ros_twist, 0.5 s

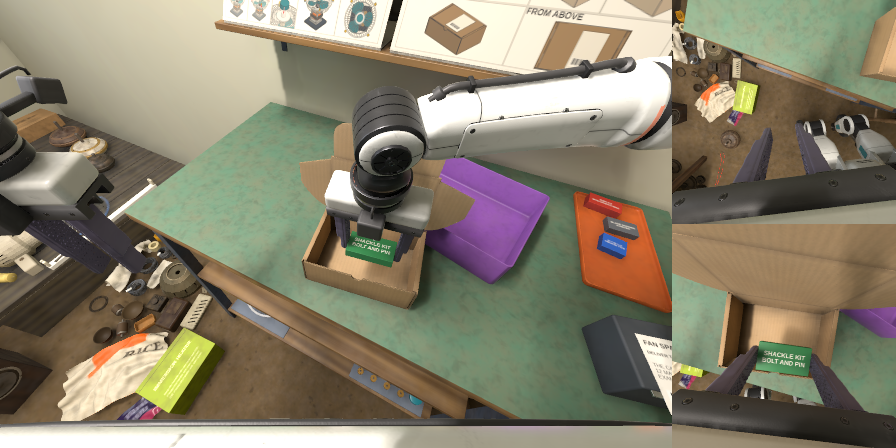R 405 -64 123, 17 -7 -98, -31 -95 1, 84. L 330 302 199, 0 0 -100, 1 -100 0, 39. Base. Head 0 52. Camera 146 0 516, 62 0 -78, 0 -100 0

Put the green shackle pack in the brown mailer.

right_twist: {linear: {x: 0.023, y: 0.073, z: -0.172}, angular: {x: -0.02, y: -0.04, z: 0.01}}
right_gripper: {position: 0.081}
left_twist: {linear: {x: 0.000, y: 0.000, z: 0.000}, angular: {x: 0.00, y: 0.00, z: 0.00}}
left_gripper: {position: 0.040}
cmd_vel: {linear: {x: 0.000, y: 0.000}, angular: {z: 0.000}}
head: {pan: 0.00, tilt: 0.00}
